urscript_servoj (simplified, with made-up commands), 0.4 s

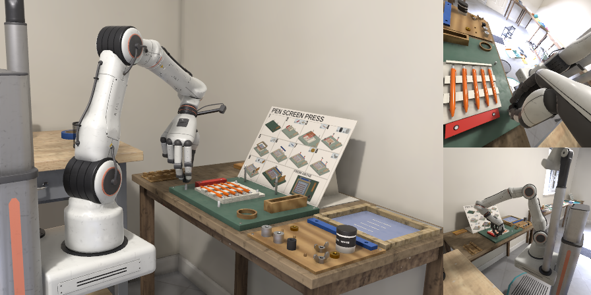R joints -23 13 103 -52 124 123, 434 103 64, 0 1 -100, -79 -61 -1, 11, tips 22 49 176, 34 81 179, 9 81 177, -14 61 80, -31 59 72. Torso joints 351. Base. Camera -464 -1100 455, 64 74 -20, 76 -65 3
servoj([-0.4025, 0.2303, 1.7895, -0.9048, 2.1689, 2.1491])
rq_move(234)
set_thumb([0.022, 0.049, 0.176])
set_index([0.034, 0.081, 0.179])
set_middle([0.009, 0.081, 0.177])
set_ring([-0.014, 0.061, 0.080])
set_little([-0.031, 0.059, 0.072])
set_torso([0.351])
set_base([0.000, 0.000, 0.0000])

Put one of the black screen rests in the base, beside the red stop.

servoj([-0.4012, 0.2357, 1.8116, -0.8801, 2.1268, 2.1772])
rq_move(255)
set_thumb([0.022, 0.057, 0.174])
set_index([0.033, 0.077, 0.177])
set_middle([0.009, 0.078, 0.176])
set_ring([-0.014, 0.061, 0.079])
set_little([-0.030, 0.059, 0.073])
set_base([0.000, 0.000, -0.0001])
